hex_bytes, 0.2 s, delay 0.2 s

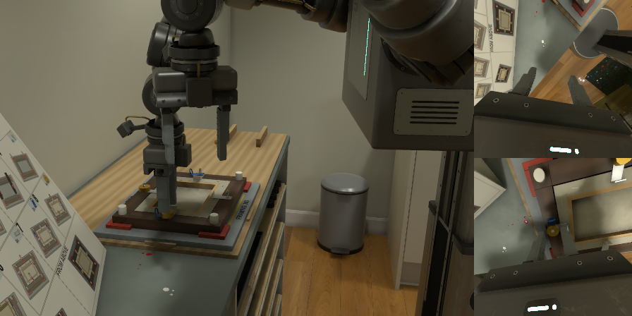R -127 396 914, 0 100 0, 19 0 98, 30. L -57 236 722, 0 100 0, 97 0 23, 64. Base. Camera 472, 0 32 95, 100 -1 0

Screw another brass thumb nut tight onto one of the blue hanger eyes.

7FF7FE86E8017FE63EB9A8008008008008008006B6800800800
